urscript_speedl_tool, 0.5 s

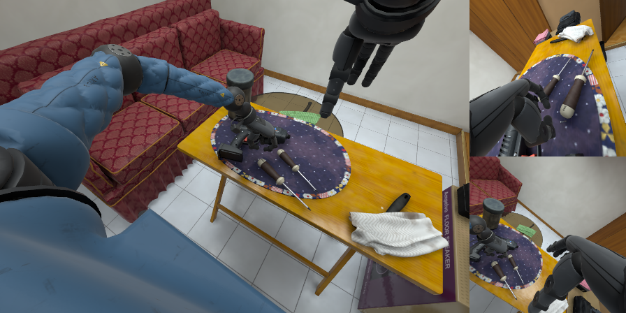R 170 182 291, 0 100 0, 55 0 83, 96, tips 17 -13 122, 29 106 124, 6 107 125, -18 107 121. L 95 537 476, -2 100 -6, -100 -3 -3, 4, tips 17 -32 107, 25 -61 109, 6 -44 75, -13 -40 67. Camera 1336, 0 77 64, 100 0 0

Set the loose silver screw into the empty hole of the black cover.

speedl(in_tool([0.000, 0.000, 0.000, 0.00, 0.00, 0.00]), a=5) # right
rq_move(0) # right
set_thumb([0.000, 0.000, 0.000]) # right
set_index([0.000, 0.000, 0.000]) # right
set_middle([0.000, 0.000, 0.000]) # right
set_ring([0.000, 0.000, 0.000]) # right
speedl(in_tool([-0.005, -0.002, 0.080, 0.00, 0.00, 0.00]), a=5) # left
rq_move(242) # left
set_thumb([0.000, 0.000, 0.000]) # left
set_index([0.000, 0.000, 0.000]) # left
set_middle([0.000, 0.000, 0.000]) # left
set_ring([0.000, 0.000, 0.000]) # left
